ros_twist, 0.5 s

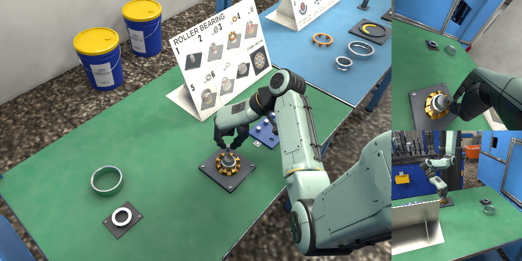R 489 -166 81, 0 0 -100, 75 66 0, 1, tips 19 42 148, 21 71 150, 8 54 75, -13 52 68. Camera 108 288 818, 50 -43 -76, -64 -77 1

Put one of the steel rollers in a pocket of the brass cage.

twist: {linear: {x: 0.005, y: -0.003, z: -0.010}, angular: {x: 0.07, y: 0.09, z: 0.02}}
gripper: {position: 0.000}
thumb: {thumb_x: 0.000, thumb_y: 0.000, thumb_z: 0.000}
index: {index_x: 0.000, index_y: 0.000, index_z: 0.000}
middle: {middle_x: 0.000, middle_y: 0.000, middle_z: 0.000}
ring: {ring_x: 0.000, ring_y: 0.000, ring_z: 0.000}
